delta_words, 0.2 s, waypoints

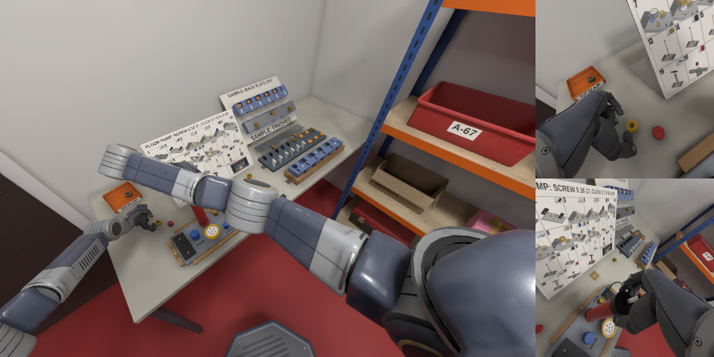R -259 502 414, 0 100 0, 62 0 79, 38, tips 14 19 124, 25 72 125, 6 73 126, -10 43 56, -22 42 51. L -461 716 414, 29 94 18, 53 0 -85, 20, tips 17 -22 106, 17 -71 107, 7 -43 74, -10 -40 66, -21 -39 60. Base. Camera 1499, 0 74 67, 100 0 0

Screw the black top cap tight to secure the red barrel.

R right 0 tipaway 0 close 15t504529492i498486496m500485495r500500500l501500500 L right 0 close 1t500499500i500500500m500500500r500500499l500500500 B500500500
